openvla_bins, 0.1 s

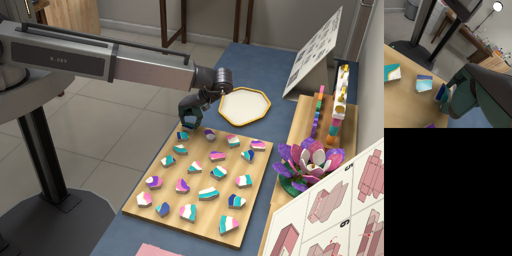R -10 -16 1371, -1 78 62, -88 -30 36, 15, tips 15 23 122, 14 72 123, 7 32 73, -8 29 67, -17 30 58. Base. Camera 1682, 0 -79 -62

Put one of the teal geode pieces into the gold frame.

132 122 129 128 135 133 1 128 128 128 128 128 128 128 128 128 128 128 128 128 129 127 128 128 128
